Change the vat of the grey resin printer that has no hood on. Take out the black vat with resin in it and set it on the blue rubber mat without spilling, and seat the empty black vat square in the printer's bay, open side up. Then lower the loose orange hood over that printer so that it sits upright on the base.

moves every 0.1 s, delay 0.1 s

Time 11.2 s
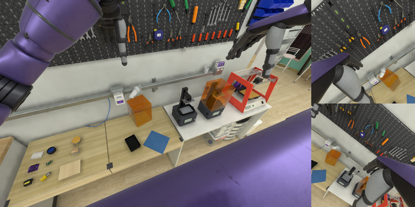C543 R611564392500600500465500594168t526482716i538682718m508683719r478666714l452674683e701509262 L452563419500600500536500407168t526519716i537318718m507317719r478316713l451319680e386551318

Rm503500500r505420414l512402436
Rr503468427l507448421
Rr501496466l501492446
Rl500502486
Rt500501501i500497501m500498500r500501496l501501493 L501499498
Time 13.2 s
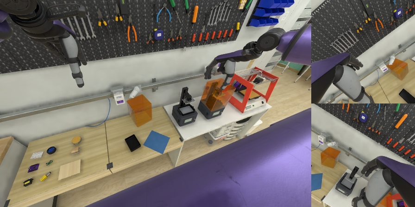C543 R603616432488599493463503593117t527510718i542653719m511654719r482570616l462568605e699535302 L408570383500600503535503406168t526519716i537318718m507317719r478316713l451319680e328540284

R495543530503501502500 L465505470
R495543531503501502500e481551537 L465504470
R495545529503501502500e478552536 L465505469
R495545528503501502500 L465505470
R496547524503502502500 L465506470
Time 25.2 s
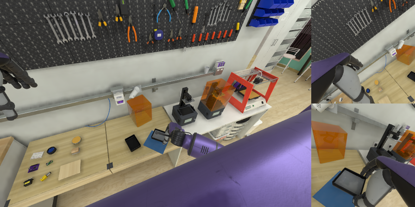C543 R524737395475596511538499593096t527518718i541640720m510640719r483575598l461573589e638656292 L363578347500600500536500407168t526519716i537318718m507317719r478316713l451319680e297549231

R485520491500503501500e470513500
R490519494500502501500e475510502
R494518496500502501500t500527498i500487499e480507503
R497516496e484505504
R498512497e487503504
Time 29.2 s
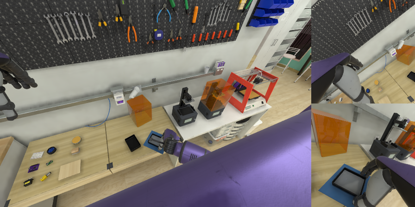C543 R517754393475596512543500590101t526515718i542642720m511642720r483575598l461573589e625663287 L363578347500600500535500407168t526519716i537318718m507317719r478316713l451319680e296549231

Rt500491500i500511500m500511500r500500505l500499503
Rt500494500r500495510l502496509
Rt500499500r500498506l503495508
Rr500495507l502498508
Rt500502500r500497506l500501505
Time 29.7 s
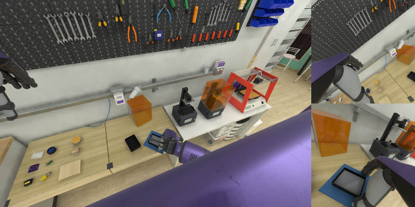C543 R517754392475596512543500590119t526508718i542653720m511653720r483572607l463568598e625663287 L363578347500600500535500407168t526519716i537318718m507317719r478316713l451319680e296549231

Rr500498505l500501505
Rr500500503
Rr500501503l501499502
R500498499
R500490498
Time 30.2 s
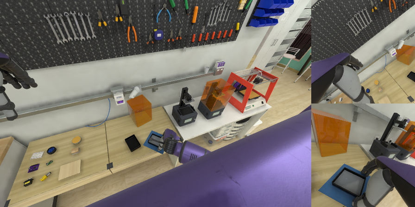C543 R517754392475596512543500590117t526510718i542653720m511653720r483569615l463569604e625663287 L363578347500600500536500407168t526519716i537318718m507317719r478316713l451319680e296549231

R500481498
R498474499500501500500e494499512
R494474498
R487480497500503499500
R478487494500505499500
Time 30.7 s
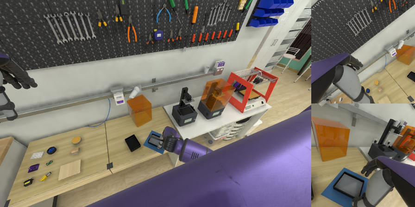C543 R515743392475596513544499590117t526510718i542653720m511653720r483570615l463568604e626663288 L363578347500600500536500407168t526519716i537318718m507317719r478316713l451319680e296549231

R466494492499508500500e448515506
R457498490500510500500e435516506
R450500489500512499500e425514504
R447500488500513499500e419511503
R445498488500513499500e418506504
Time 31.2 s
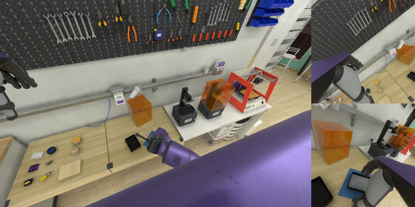C543 R495742388477596517560500580117t526510718i542653720m511654720r483570615l463568604e603670286 L363578347500600500536500407168t526519716i537318718m507317719r478316713l451319680e296549231

R445499487500513499500e419501505
R445498488500512500500e419495506
R446499488500512500500e426488515
R451498488500511500500e438483528
R459498490500509500500e450481534
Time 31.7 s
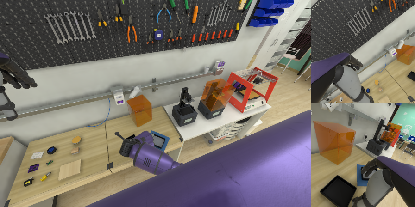C543 R467742383483596523578499562117t526510718i542653720m511654720r483570615l463568604e564670287 L363578347500600500536500407168t526519716i537318718m507317719r478316713l451319680e297549231

R471498494498506501500e464482532
R482498496497503501500e476485526
R493498498e488490518
R499499499e495495511
Re498497508
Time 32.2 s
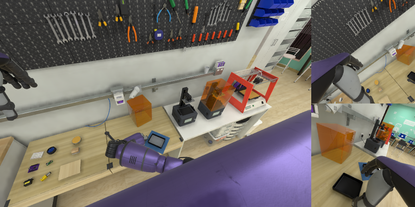C543 R456741381487596525584498554117t526510718i542653720m511654720r483570615l463568604e548663297 L363578347500600500536500407168t526519716i537318718m507317719r478316713l451319680e297549231

R501500499
hold
hold
R500499500
hold
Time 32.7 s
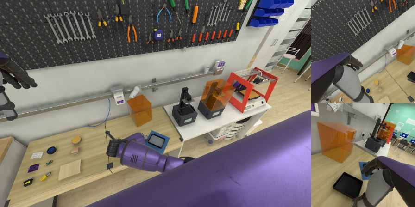C543 R455741381485596523583500555117t526510718i542653720m511654720r483570615l463568604e550664298 L363578347500600500536500407168t526519716i537318718m507317719r478316713l451319680e297549231

hold
hold
R501506499e494494512
R501513499e495491519
R502519500e495490522
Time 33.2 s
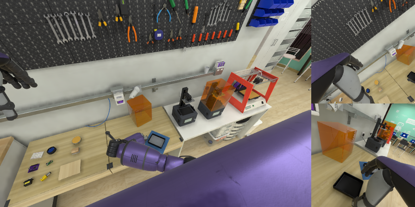C543 R455743381485596523583500555117t526510718i542653720m511654720r483570615l463568604e550663299 L363578347500600500536500407168t526519716i537318718m507317719r478316713l451319680e297549231

R501519500500500501500e494490522
R501519499e493490521
R501516500e492489520
R501511500e492490517
R501507500e492492514
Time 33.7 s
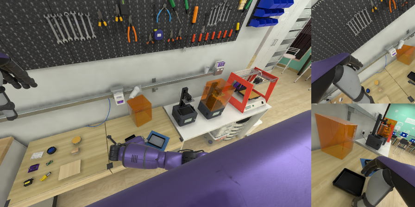C543 R455754381485596525584499555117t526510718i542653720m511654720r483570615l463568604e550660307 L363578347500600500536500407168t526519716i537318718m507317719r478316713l451319680e297549231

Re492494510
R501500499
hold
hold
Rt500504500i500497500m500496500
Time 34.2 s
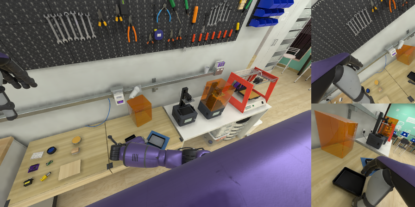C543 R455755381485596523583500555117t526510718i542653720m511654720r483570615l463568604e550659309 L363578347500600500536500407168t526519716i537318718m507317719r478316713l451319680e296549231

Rt500505500i500496500m500495500
Rt500505500i500496500m500495500
Rt500504500i500496500m500495500
Rt500504500i500496500m500495500
Rt500504500i500496500m500495500
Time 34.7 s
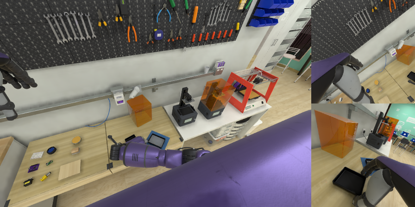C543 R455755381485596523583500555105t527516718i542648720m511646720r483570615l463568604e550659309 L363578347500600500536500407168t526519716i537318718m507317719r478316713l451319680e296549231

Rt500504500i500496500m500499500
Rt500499500i500495500
Ri500500499
Rt500509500i499497500m500495499r500501498l500500498
Rt501520499i499493500m500490498r500500495l501500495
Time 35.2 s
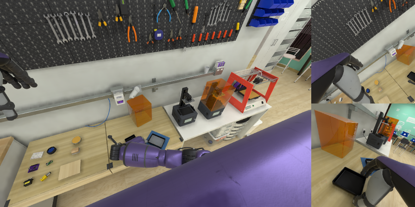C543 R455755381485596523583500555101t527517718i542644719m511644720r483570615l463568604e550659309 L363578347500600500536500407168t526519716i537318718m507317719r478316713l451319680e296549231

Rt501527497i499488499m500487497r500500495l501501495
Rt501525497r500500495l501501496
Rt501526497i499487499m500486497r500501495l501501496
Rr500501495l501501496
Rm500486498r499501495l501501496
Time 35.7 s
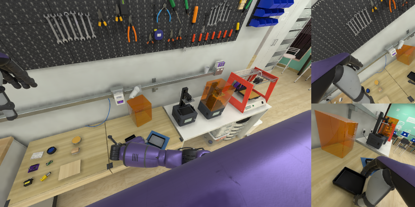C543 R455755381485596523583500555096t526521718i541643719m511643719r483570607l463570597e550659309 L363578347500600500536500407168t526519716i537318718m507317719r478316713l451319680e296549231

Rr499501495l500501496
R501497499
R501491499r500502496l500501496e493492511
R501484499e495492514
R503476501500499500500r499502498l500502498e500494513
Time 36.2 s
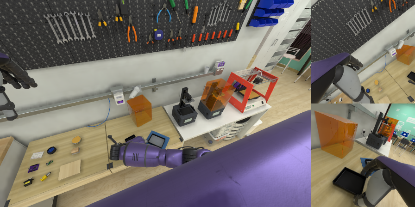C543 R456754381485596524583500555096t526521718i541643719m511643719r483572600l462572590e551659310 L363578347500600500536500407168t526519716i537318718m507317719r478316713l451319680e297549231

R508474501r499503498e505496512
R515476502500497500500
R522482504500495500500
R533487506500492499500
R541488509500491500500e549498517
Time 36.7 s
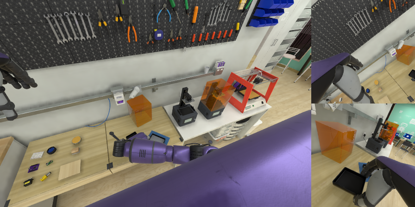C543 R463742382483596522580500560096t526521718i541643719m511643719r482575598l461574589e562659315 L363578347500600500535500406168t526519716i537318718m507317719r478316713l451319680e297549231

R548487510500489500500e559495519
R552486510500488500500e564491518
R554486510500488500500e565487517
R554486510500489500500e564483515
R553486510500489500500e563479513
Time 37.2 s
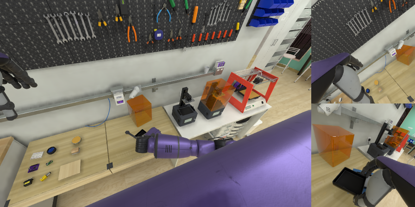C543 R488735387479596518565500576096t526521718i541643719m511643719r482575598l461574589e596656322 L363578347500600500535500406168t526519716i537318718m507317719r478316713l451319680e296549230

R553486511501488500500e562474512
R553486511500488500500e561470511
R553486511500488500500e560466509
R553485512500488500500e558463508
R553485514500489500500e555459506
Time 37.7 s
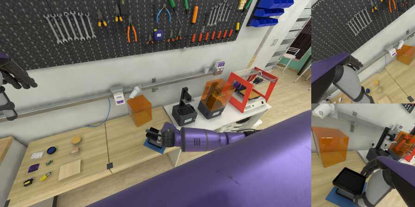C543 R515728392476596513545500589096t526521718i541643719m511643719r482575598l461574589e633642326 L363578347500600500535500406168t526519716i537318718m507317719r478316713l451319680e296549230

R553485515500489500500e552456504
R552484516500488501500e549453503
R552484516500488501500e546451501
R552484517500488501500e541450499
R552483518500489501500e536451498
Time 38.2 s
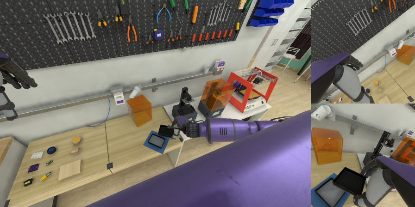C543 R542721400473596506523500597096t526521718i541643719m511643719r482575598l461574589e664616326 L363578347500600500535500406168t526519716i537318718m507317719r478316713l451319680e296549230

R551484519501489501500e531452498
R551484520501489501500
R551484521501489500500
R550483523501489501500
R550483523500489501500
